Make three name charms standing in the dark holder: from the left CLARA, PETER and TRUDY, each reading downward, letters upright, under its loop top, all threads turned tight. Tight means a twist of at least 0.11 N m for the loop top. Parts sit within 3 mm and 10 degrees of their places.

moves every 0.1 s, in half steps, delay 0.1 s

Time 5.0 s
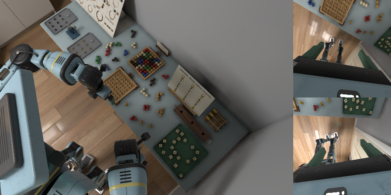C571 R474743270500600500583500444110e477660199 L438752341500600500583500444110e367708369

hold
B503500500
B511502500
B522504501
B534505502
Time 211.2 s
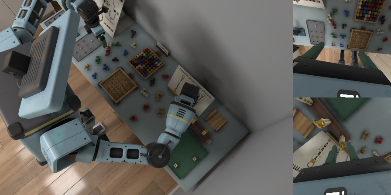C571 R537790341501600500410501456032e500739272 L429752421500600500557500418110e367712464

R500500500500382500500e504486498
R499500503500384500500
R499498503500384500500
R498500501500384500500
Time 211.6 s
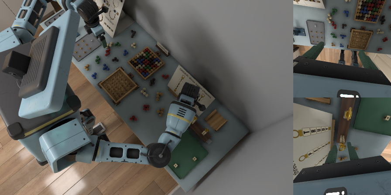C571 R537790341501600500478500402032e500737272 L429752421500600500557500418110e367712464

R500500500501382502500e503488497
R500500500501382502500
R500500500500384500500
R498500501500384500500
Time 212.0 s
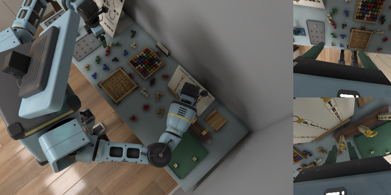C571 R537790341500600500562500422032e501735271 L429752421500600500557500418110e367712464

R500500500500384500500e502488499
R500500500500384500500
R500498500502384499500
R499500498501382502500
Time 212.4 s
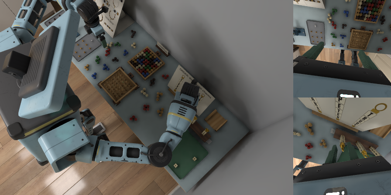C571 R537790341501600500600499500032e501734271 L429752421500600500557500418110e367712464

R499500498500384500500
R500500500500384500500e502488499
R500500500500384500500
R502498499502384499500
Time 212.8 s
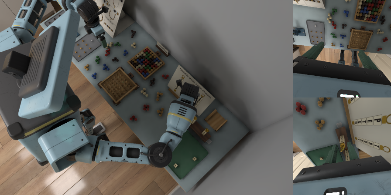C571 R537790341500600500563500578032e501732271 L429752421500600500557500418110e367712464

R499502498500388500500
R500500500500390500500
R501500502500388500500e503490501
R502500499500390500500
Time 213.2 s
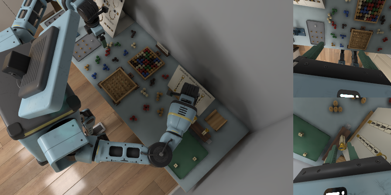C571 R536790340500600500481500598032e501731271 L429752421500600500557500418110e367712464

R502498499500390500500
R500500500502400499500
R500500500500440500500
R500500500500480500467
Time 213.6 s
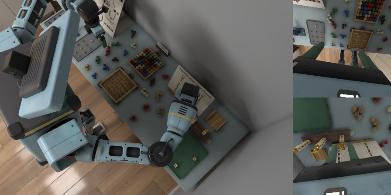C571 R537790340501600500419501558032e502730271 L429752421500600500557500418110e367712464

hold
hold
hold
hold
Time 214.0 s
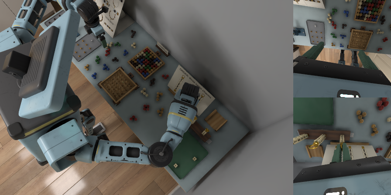C571 R537790340501600500416501555003e502730271 L429752421500600500557500418110e367712464

hold
R500500500500512500500
R500502500500552500500e500496500
R500502500500592500500
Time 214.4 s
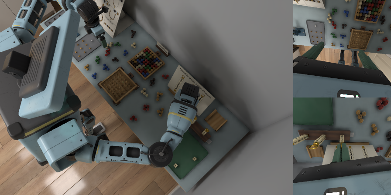C571 R537790340501600500422500563003e502730271 L429752421500600500557500418110e367712464

R500502500500608500500
R500502500500610500500
R498502501500612500500
R498502501500612500500e499502503
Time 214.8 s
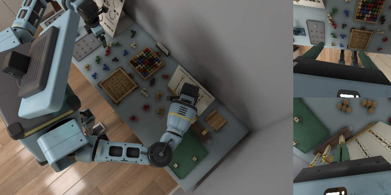C571 R537790340501600500493500600003e501732271 L429752421500600500557500418110e367712464

R498502501501612502500
R500502500501614502500
R498502501499616503500
R498502501501616502500e501504502
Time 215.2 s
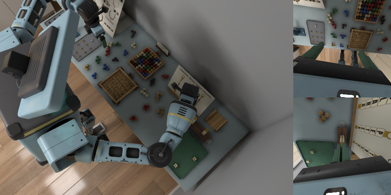C571 R537790341501600500579499562003e501733271 L429752421500600500557500418110e367712464

R499502503500616500500
R501502502500616500500
R501502502501618502500
R500502500501616502500e499506498
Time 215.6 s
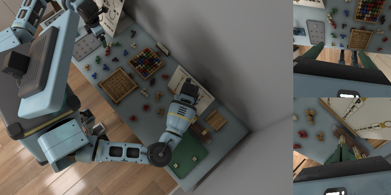C571 R537790341501600500599499488003e501734272 L429752421500600500557500418110e367712464

R500502500500616500500
R500502500500616500500
R500502500500616500500
R500502500500616500500e498504501
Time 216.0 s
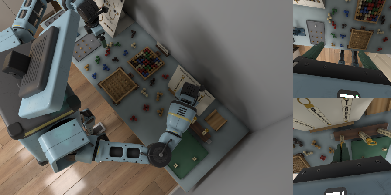C571 R537790341500600500553500415003e500736272 L429752421500600500557500418110e367712464

R500502500500616500500
R500502500500618500500
R500502500500616500500
R500502500500616500500e497508499
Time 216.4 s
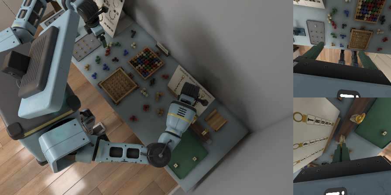C571 R537790341500600500456500410003e500738272 L429752421500600500557500418110e367712464

R499502498500616500500
R499502498500618500500
R499502498500616500500
R499502498498612501500e498508501
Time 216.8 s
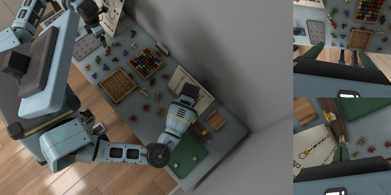C571 R537790341501600501406501467003e499740272 L429752421500600500557500418110e367712464

R499502498498576501500
R499502498498530501500
hold
hold
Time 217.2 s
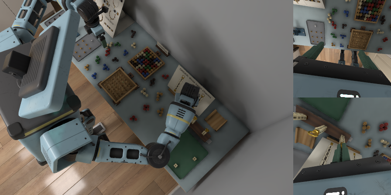C571 R537790341501600500401500512003e499741272 L429752421500600500557500418110e367712464

R499502498500500500530
hold
hold
hold
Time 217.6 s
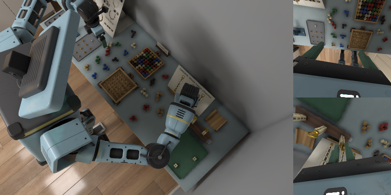C571 R537790340501600501401501512033e499741272 L429752421500600500557500418110e367712464

R501500502500482500500
R501500502500436500500
R501500502500398500500
R502500499500384500500e504484500
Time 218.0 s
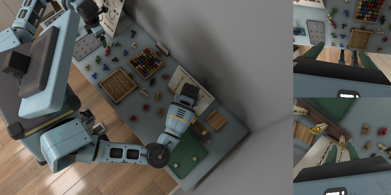C571 R537790341501600500402501479033e499740272 L429752421500600500557500418110e367712464

R502500499500384500500
R501498502500384500500
R498502501500384500500
R501498502500384500500
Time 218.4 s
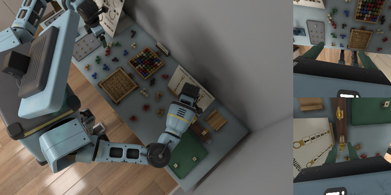C571 R537790341501600500455500411033e500738272 L429752421500600500557500418110e367712464

R501498502500384500500e504486500
R499500503501384502500
R498500501501384502500
R498500501500384500500
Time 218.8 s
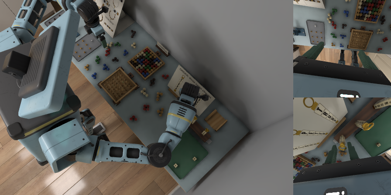C571 R537790341500600500551500414033e500736272 L429752421500600500557500418110e367712464

R499500498500402500500e501490497
R500500500500448500500
R500500500500486500467
hold
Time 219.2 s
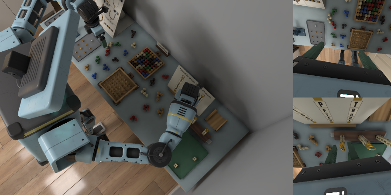C571 R537790341500600500583500445033e501735272 L429752421500600500557500418110e367712464

hold
hold
hold
hold
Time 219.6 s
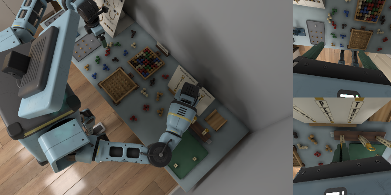C571 R537790341500600500583500445003e501735271 L429752421500600500557500418110e367712464

R500500500500516500500
R500500500500556500500
R500500500500588500500
R500500500500600500500
